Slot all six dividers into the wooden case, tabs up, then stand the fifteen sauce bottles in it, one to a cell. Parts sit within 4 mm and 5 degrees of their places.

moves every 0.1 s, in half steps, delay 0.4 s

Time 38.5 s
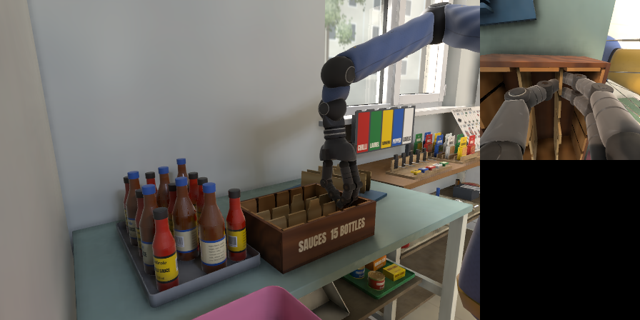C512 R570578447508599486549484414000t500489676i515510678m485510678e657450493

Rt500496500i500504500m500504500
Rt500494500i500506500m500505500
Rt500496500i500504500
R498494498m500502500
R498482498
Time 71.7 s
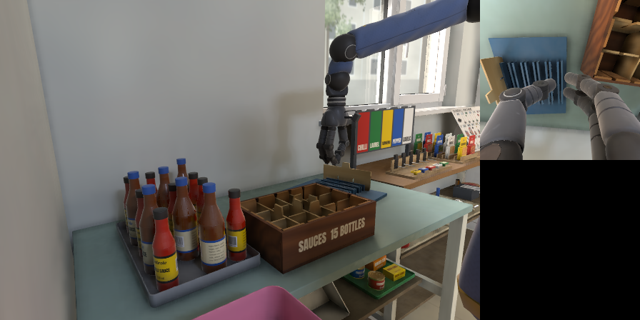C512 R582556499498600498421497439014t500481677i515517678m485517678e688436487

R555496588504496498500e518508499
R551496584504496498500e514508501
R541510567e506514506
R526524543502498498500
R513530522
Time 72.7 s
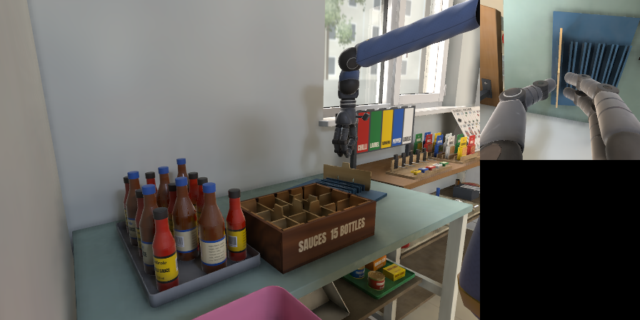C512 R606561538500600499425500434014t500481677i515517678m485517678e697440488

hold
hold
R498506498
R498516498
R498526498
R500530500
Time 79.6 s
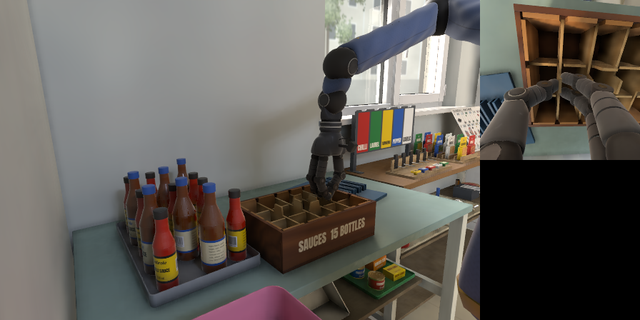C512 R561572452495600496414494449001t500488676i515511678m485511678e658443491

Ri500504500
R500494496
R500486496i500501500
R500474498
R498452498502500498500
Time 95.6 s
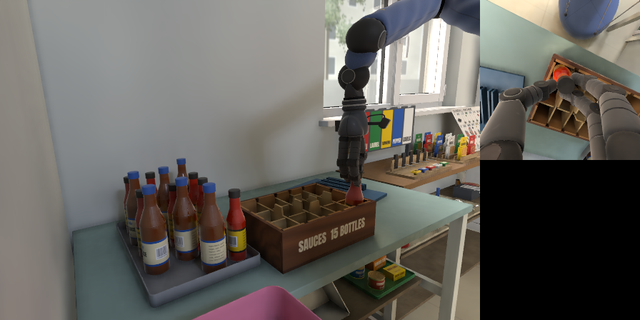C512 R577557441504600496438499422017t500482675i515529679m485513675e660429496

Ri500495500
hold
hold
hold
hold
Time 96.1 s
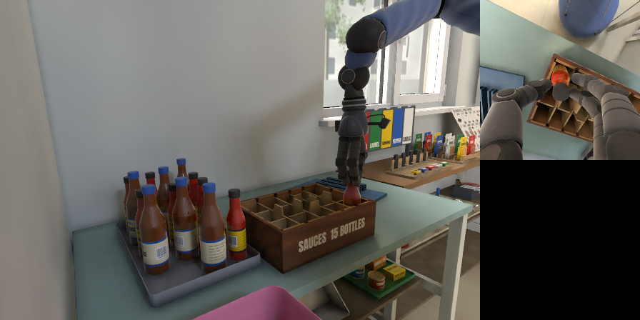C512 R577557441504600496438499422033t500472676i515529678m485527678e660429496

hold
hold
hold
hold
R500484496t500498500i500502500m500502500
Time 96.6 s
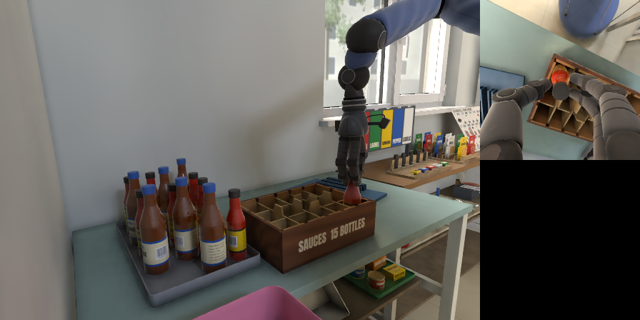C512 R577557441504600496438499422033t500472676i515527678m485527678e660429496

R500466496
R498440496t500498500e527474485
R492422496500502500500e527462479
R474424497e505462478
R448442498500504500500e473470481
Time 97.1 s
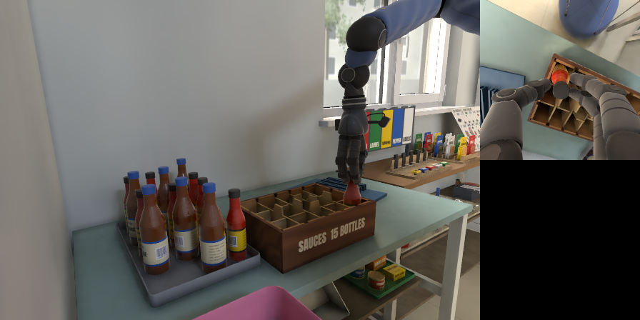C512 R577554441504600496438499422035t500471676i515528678m485528678e661428495

R418466499502506500500e437478484
R398482498502508500500e411484485
R388490498502508500500e403490486
R390490498502508502500e407494484
R392490498502508502500e409498481
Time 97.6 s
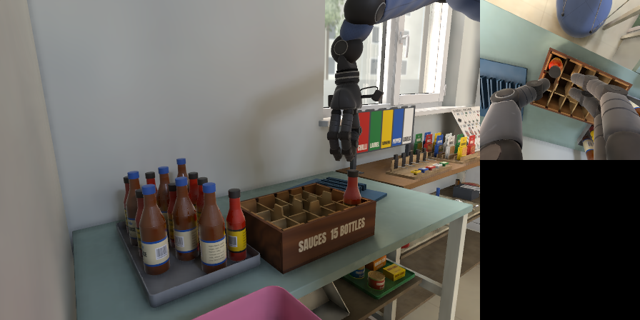C512 R566538441503600496435499424037t500470676i515529678m485529678e657418489

R392490496502508504500e411500479
R388492496502508504500e409502477
R388490498502508504500e411502473
R388492498502508502500
R390490498502508504500
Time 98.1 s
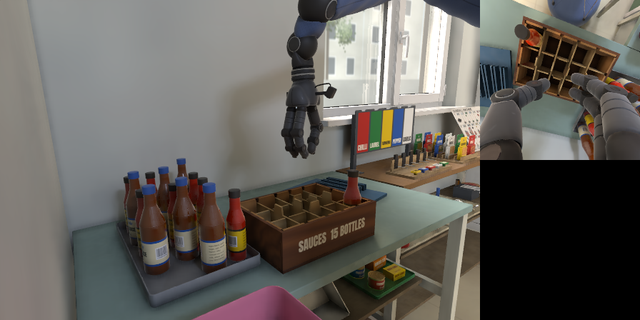C512 R537536441503600497430500429037t500470676i515529678m485529678e631415483

R390490498502508504500
R390490500504508504500e414508459
R388490498504508504500e410508453
R390490498502508502500e414512453
R394492498502508502500e416518453
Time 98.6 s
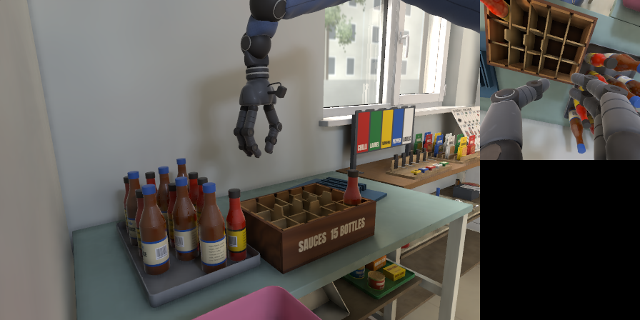C512 R507534441502600498425500434037t500470676i515529678m485529678e607416475

R402496500502506504500e422520455
R424510499502504504500
R450524498502504504500
R476530499
R492522500
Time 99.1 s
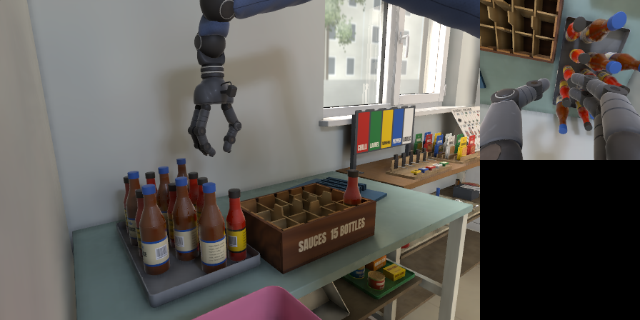C512 R479533441501600499421500439037t500470676i515529678m485529678e584419461

R500512498
R502504496
hold
hold
R500498498
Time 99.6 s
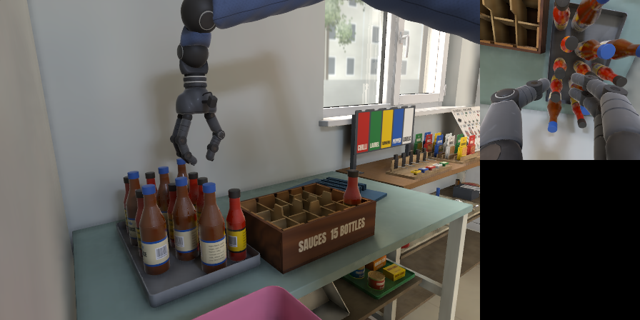C512 R472539441500600500419500441037t500470676i515529678m485529678e578424460

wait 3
R504510496502500498500
R508526496
R506542498
R504552500
R502558498e484534511
R500552496t500504500i500496500m500496500
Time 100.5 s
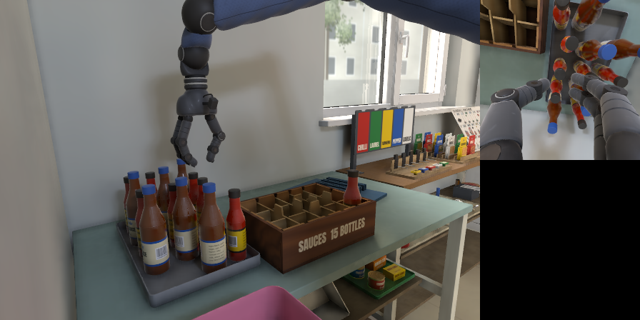C512 R472542441501600500420501441037t500470676i515529678m485529678e577425460

R500538494t500512500i500488500m500488500
R500524496
R500510498t500507500i500492500m500493500
R502504498t500505497i500496498m500496498
Rt500515493i500489495m500489495
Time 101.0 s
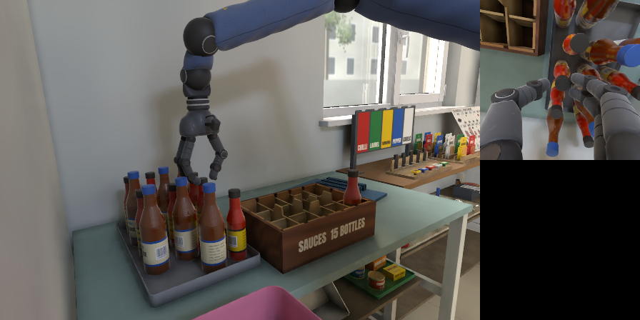C512 R473555441501600500419501441033t500472676i515528678m485527678e575432463

Rt500524488i500482492m500482492
hold
Rt500524489i500481493m500481493
R500494496
R500482496
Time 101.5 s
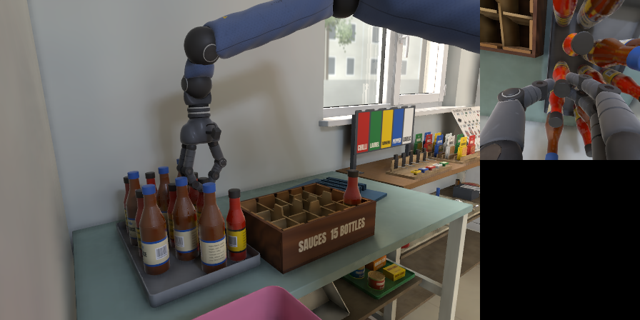C512 R473558441501600500420501441015t500481675i515519677m485519677e575434464

R500464498i500481492
R502432498e512466488
R510406498e521450483
R530392501e540442492
R554400504e556446506
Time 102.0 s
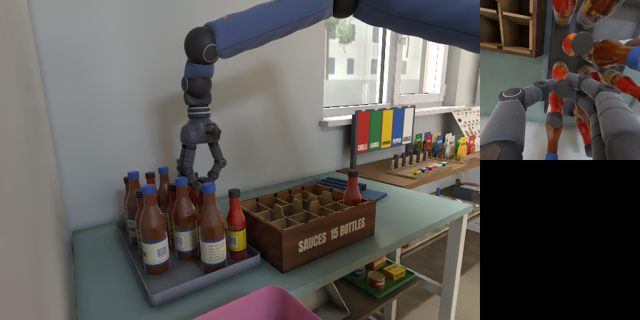C512 R473556441501600500420501441013t500483675i515519677m485519677e575432463

R578424509e573456525
R597450512e586468539
R609470514498500498500e594478546
R613482514498500498500e596486546
R613486512e598492546
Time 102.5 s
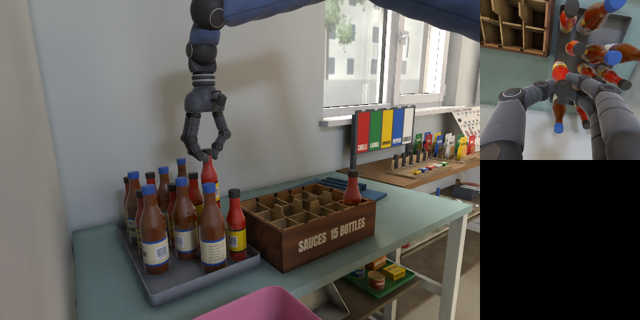C512 R481533442500600501419500441013t500483675i515519677m485519677e589418464

R615484512e600492542
R615486514498500498500e602494538
R613486514e603498536
R615486514e607502532
R615486514t500522490i500480492m500480492e607504528
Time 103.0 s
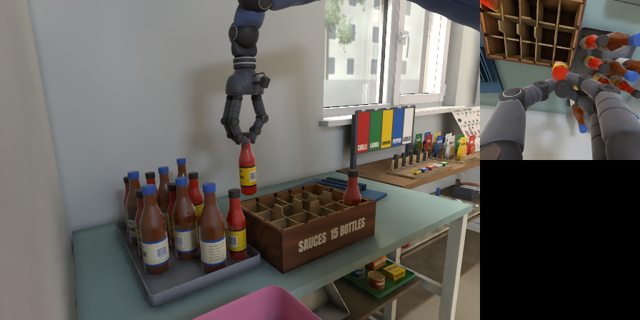C512 R510527447499600500419500441013t500483675i515518677m485519677e616413476

R615486514498500498500e611506524
R613484512e611508520
R611486512e611514518
R607490512e605518514
R580506509e579522513
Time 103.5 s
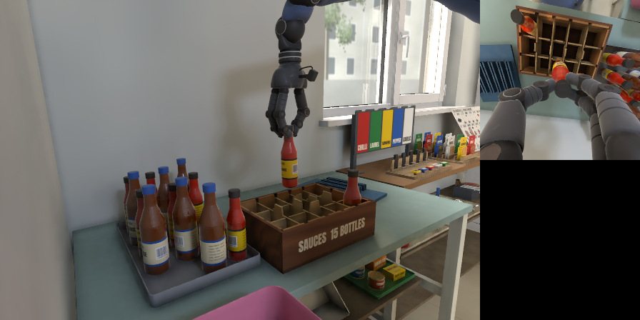C512 R540524451499600499419499441013t500483675i515518677m485518677e646412484

R554520506e549524514
R526526503e521520513
R510522498e504516510
R502512496e500512506
R500502498e502508504
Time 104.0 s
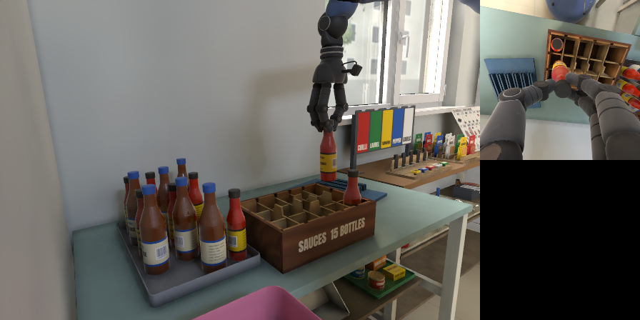C512 R566525455499600498420498441013t500483675i515518677m485518677e669417488

Re504504504
hold
R500496496
hold
R500496496
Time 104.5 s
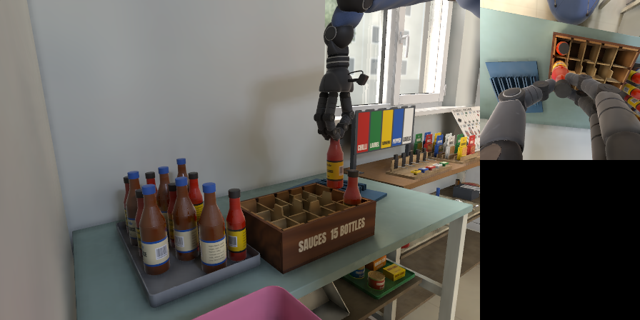C512 R568529455500600498419499441013t500483675i515518677m485518677e670419489

R500502496
R500510496
R500518496500500502500
R500526496
R500536496502500502500e494520512
R500546496e491522514
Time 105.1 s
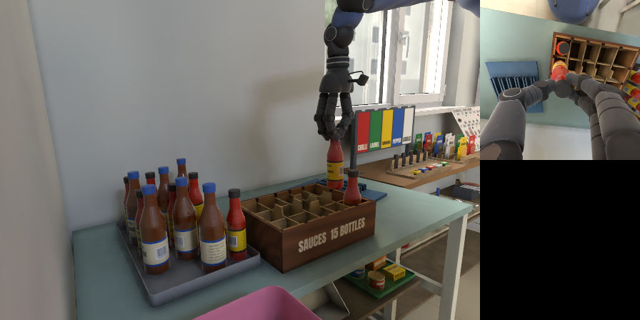C512 R568530455500600498419499441013t500483675i515518677m485518677e669419490

R500556496e487530519
R500560498e487536521
R500560498e487536521
R502554498e489536518
R502538496e493528514
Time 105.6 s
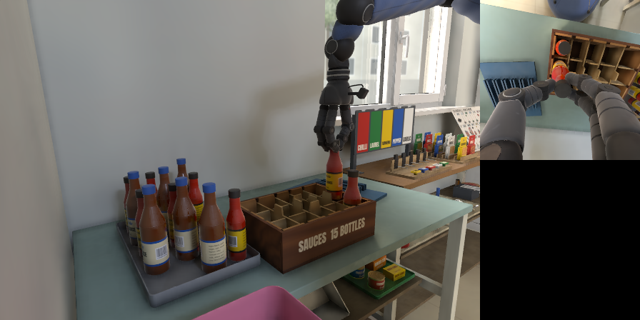C512 R568540455499600499419499441013t500483675i515518677m485518677e666424493

R502524496e496520508
R500512496e500512506
R500506498e502510504
hold
R500500496t500516493i500485494m500485494
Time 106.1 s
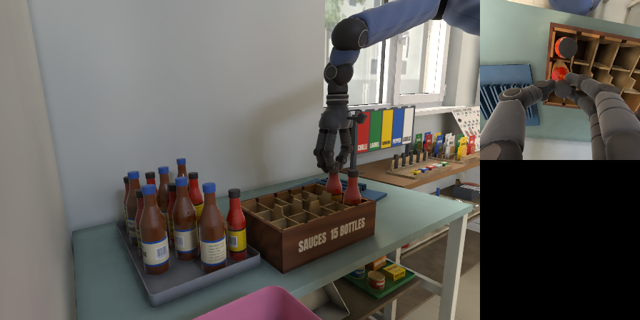C512 R568555455499600499419499441013t500483675i515518677m485518677e662431497

Rt500506498i500495498m500495498
Rt500499500i500501500m500501500
R500500498t500498500i500502500m500502500
Rt500497500i500503500m500503500
Rt500496500i500504500m500504500
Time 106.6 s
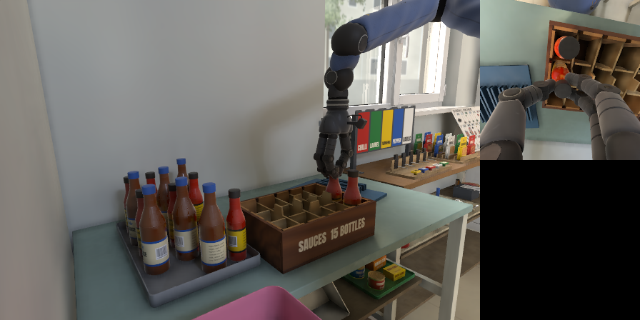C512 R568557455499600499419498441013t500482675i515518677m485518677e661432497

Rt500493500i500507500m500507500
Rt500492501
Rt500493501
Rt500497501i500501501m500501501
Rt500500501
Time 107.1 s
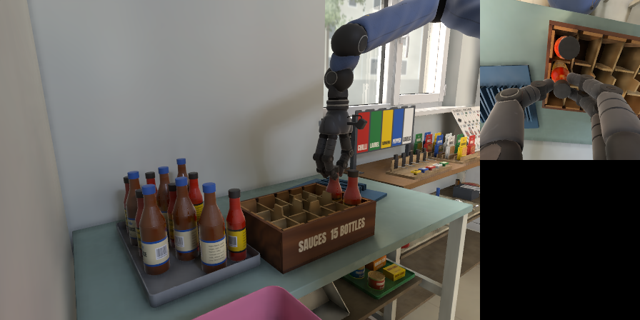C512 R568557455499600499419498441024t500476675i515523677m485523677e661432497

hold
Rt500501500
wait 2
R500484496t500498500i500502500m500502500
R500466496
R498440496
R494422496e519464479
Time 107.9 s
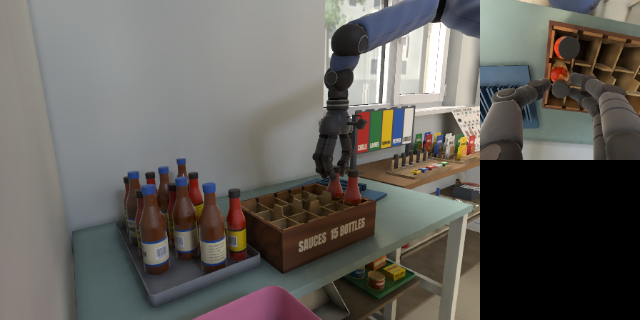C512 R568557455499600499419498441033t500472677i515527678m485527678e661432497

R474424491e497460478
R451440486e465466481
R421464481e427474483
R403484478e405482484
R393492476e395488482
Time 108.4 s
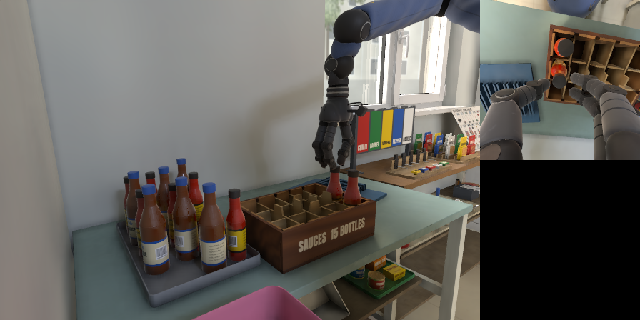C512 R567544455498600499419498441036t500470677i515528678m485529678e664424493

R393490474e397492480
R393490472e397494476
R393490474e399496472
R393490474502500500500
R393490474
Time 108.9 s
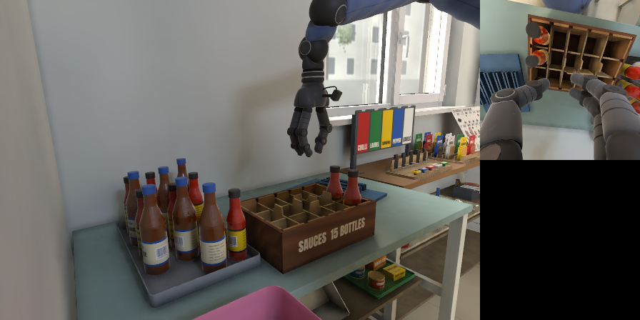C512 R544538450500600499419499441036t500470677i515529678m485529678e639418487

R391490474
R393492474e408506459
R393492474e410504453
R395490474e410508451
R393490474e410510449
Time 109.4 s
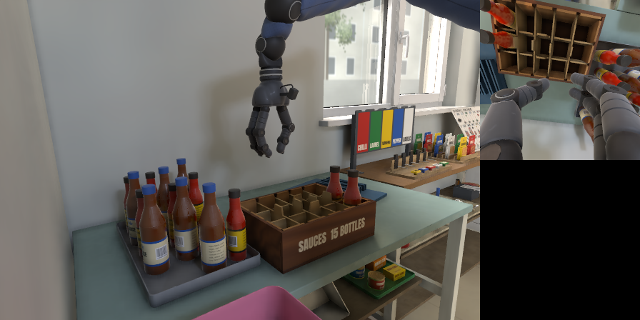C512 R515535444501600500419500441036t500470677i515529678m485529678e612417478

R391490474
R393492474
R395492474502500502500
R397492474e413518429
R405496478
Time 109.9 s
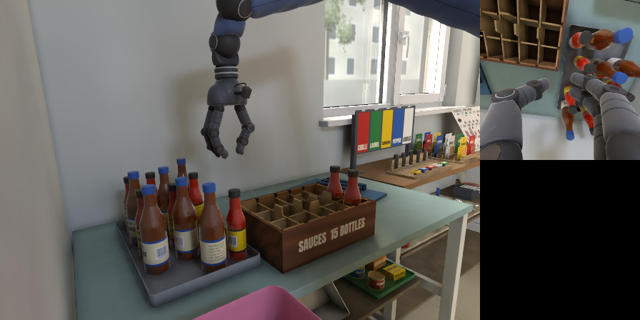C512 R483534437501600499419500441036t500470677i515529678m485529678e587418463

R429510483
R455526488
R480528495
R494520498
R500510498
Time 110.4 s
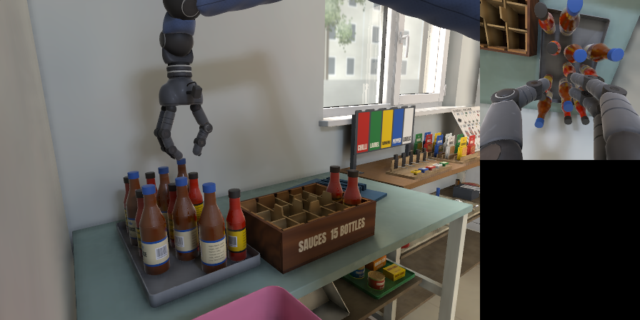C512 R460533431501600500419501441036t500470677i515529678m485529678e566423446

R502506496
hold
hold
R500498498
hold
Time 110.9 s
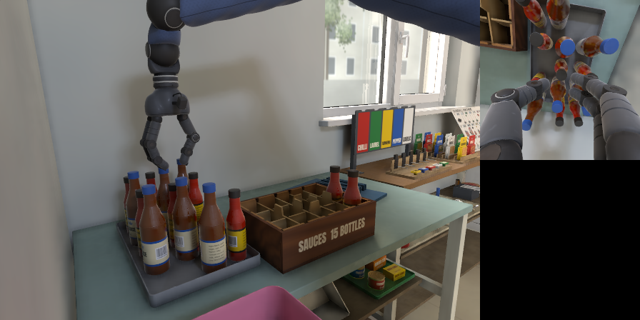C512 R455539430500600500419500441036t500470677i515529678m485529678e563427446

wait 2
R500510496
R500526498
R500546498e484528505
R500560498
R500560498
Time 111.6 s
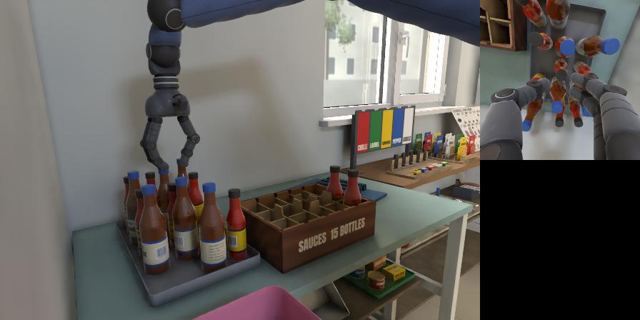C512 R455540430500600500419500441036t500470677i515529678m485529678e563427446

R500552498t500504500i500495500m500495500
R500534498t500512500i500487500m500487500
R500522496t500512500
R500508496t500502499i500498499m500498499
R502504496t500504497i500497497m500497497
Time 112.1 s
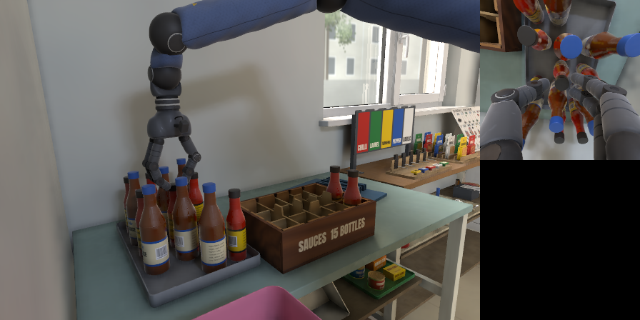C512 R455555431500600500419500441033t500471677i515527678m485527678e561435449

Rt500513493i500491495m500491495
R500498498t500521490i500484493m500484493
Rt500520491i500484494m500484494
Rt500520491i500483494m500483494
Rm500482494
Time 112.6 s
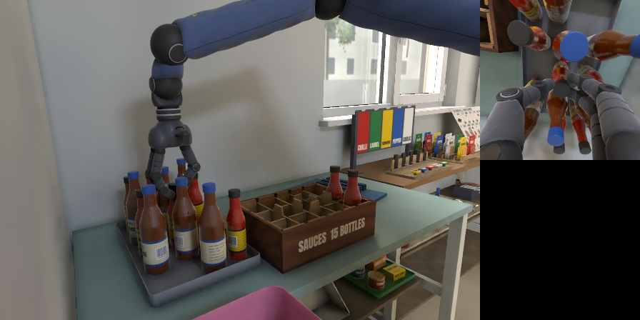C512 R455558430500600500419500441017t500480675i515519677m485519677e560438450

Rt500521491i500483494
Rm500482493
Rt500522490i500482493m500481492
hold
hold
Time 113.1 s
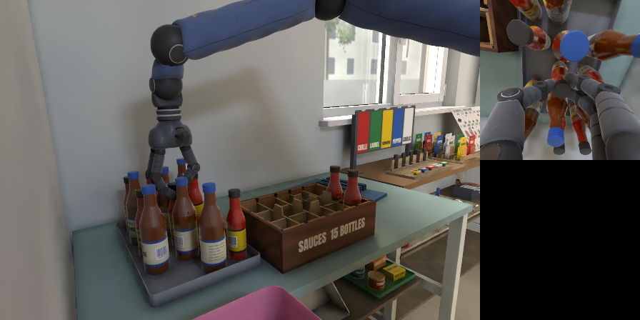C512 R455558431500600500419500441013t500482674i515517677m485518677e560438450

R502482498
R502466498
R502438498e503466480
R508414498
R524400503
R545406512
R569428525
R587452531e572462545
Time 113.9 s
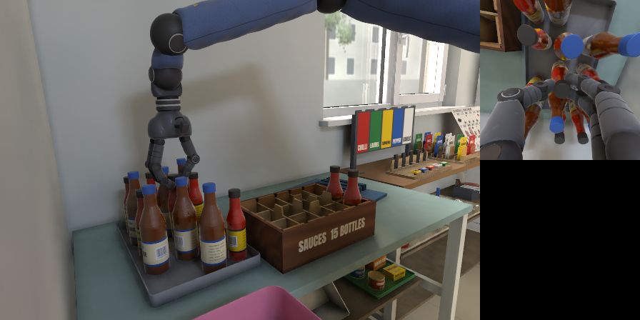C512 R456547431500600500419500441013t500482674i515517677m485518677e563430448

R597470534e578472553
R599480536e582480557
R601486536e584486557
R601484534498500498500e586486553
R601484534e588488549
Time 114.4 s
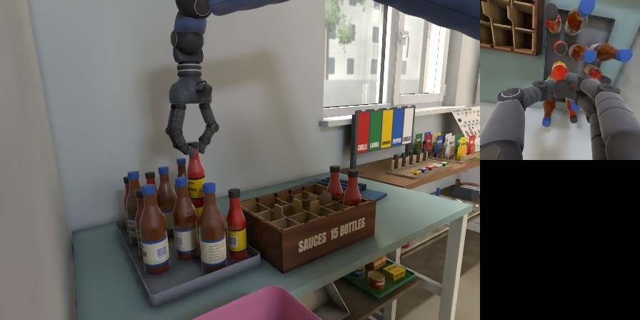C512 R474531437499600500419500441013t500482674i515517677m485518677e581418458

R601486534e590492547
R603486534e592494543
R601484534e594494540
R601484536498502498500e595496536
R601484536e597498532
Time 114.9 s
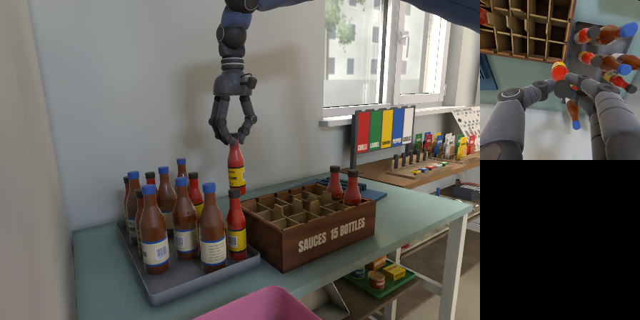C512 R501528448499600500419499441013t500482674i515517677m485518677e607414473

R601484534e599502528
R601482534e599504526
R601484534e599506522
R599484536e601508520
R595486532e597510516
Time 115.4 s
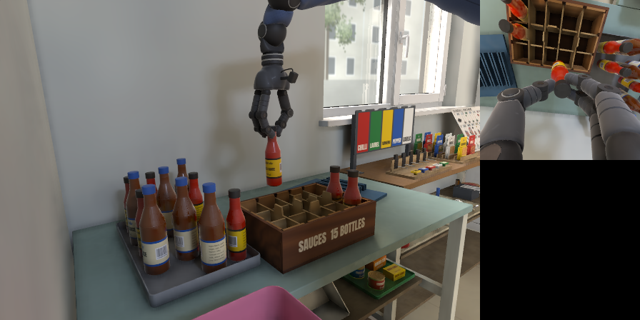C512 R528525458499600499419498441013t500482674i515517677m485518677e634413482

R587490529498500498500e589512513
R563508522
R539522515
R516524505
R506518500
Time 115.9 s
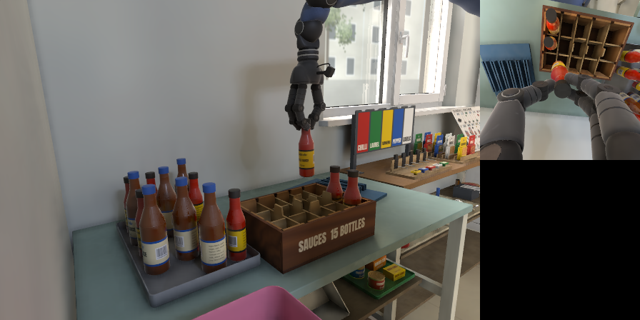C512 R553522467499600498419498441013t500482674i515517677m485518677e661415487

R502508496
R502502496
hold
hold
Rt500521491
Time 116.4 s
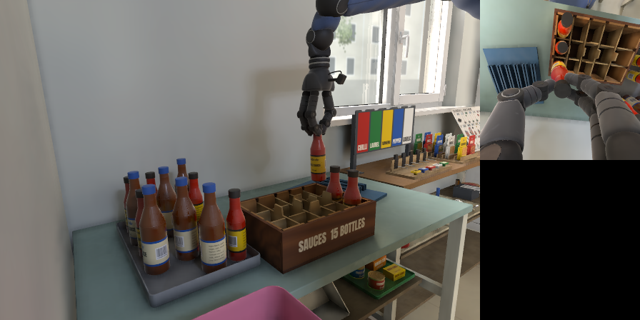C512 R559528469500600497419498441013t500482674i515517677m485518677e665418489

hold
hold
hold
R500496496
hold
R498496498
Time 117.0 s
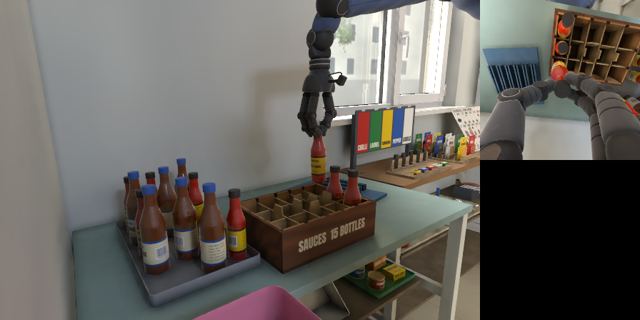C512 R559528469500600497419498442013t500482675i515517677m485518677e665419489

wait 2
R502496496
R500500496
R500506498502500502500
R498514498
R500524498502500502500e500514508
